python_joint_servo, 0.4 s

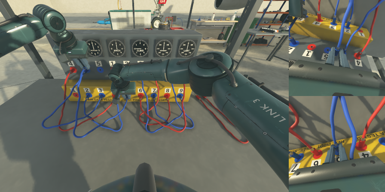R joints 98 -11 -113 58 87 -66 73, 577 96 58, 41 -2 -91, 1 100 -1, 14. L joints 103 47 -85 83 83 -85 35, 597 280 229, 42 -1 -91, 1 100 0, 14. Torso joints 358. Base. Head 0 40. Camera 112 -1 447, 77 0 -63, 0 -100 0
right.servo_j([1.718, -0.190, -1.972, 1.006, 1.510, -1.155, 1.272])
right.gripper.move(0.014)
left.servo_j([1.791, 0.818, -1.482, 1.447, 1.442, -1.482, 0.618])
left.gripper.move(0.014)
torso.move(0.358)
base.move(0.000, 0.000, 0.000)
head.move(0.001, 0.691)

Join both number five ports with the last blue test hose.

right.servo_j([1.690, -0.216, -1.965, 0.902, 1.508, -1.137, 1.201])
right.gripper.move(0.000)
left.servo_j([1.786, 0.811, -1.484, 1.429, 1.444, -1.478, 0.608])
left.gripper.move(0.000)
head.move(0.000, 0.690)
